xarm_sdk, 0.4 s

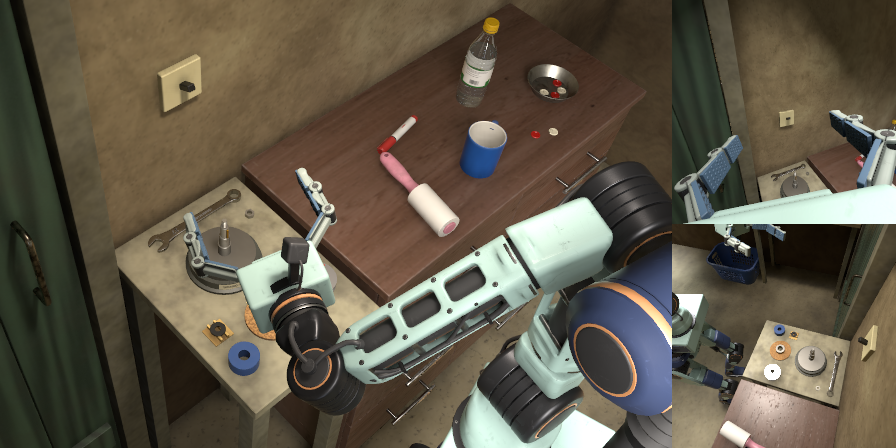R 452 69 1345, 79 -61 -7, -58 -78 23, 138. Camera 82 629 2141, 25 -58 -78, -86 -51 10
arm.set_servo_cartesian([451.8, 69.0, 1345.0, 106.8, -76.0, 36.0])
arm.set_gripper_position(850)

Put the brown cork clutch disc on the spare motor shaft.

arm.set_servo_cartesian([450.2, 63.3, 1338.1, 126.5, -74.7, 19.9])
arm.set_gripper_position(588)
